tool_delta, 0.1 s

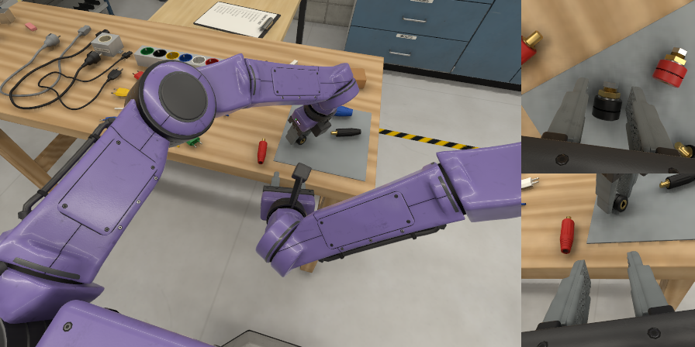R 59 513 349, 10 47 88, 99 0 -11, 39. L 99 550 522, -21 94 28, 81 1 58, 40. Camera 575, 0 81 58, 100 0 0

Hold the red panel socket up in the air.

R500500500 L515503469500500500500
